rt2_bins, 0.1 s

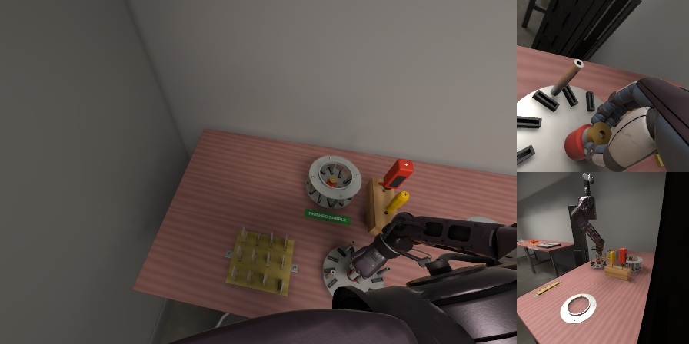R 183 -331 72, 0 0 -100, -36 93 0, 20, tips 13 23 103, 20 54 105, 5 57 105, -8 34 54, -18 33 49. Base. Head -14 56. Camera 118 -20 798, 54 -13 -83, -23 -97 0

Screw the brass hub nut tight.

0 128 129 128 128 128 92 240 127 129 128 128 127 128 128 126 128 128 128 128 129 128 127 128 128 128 128 128
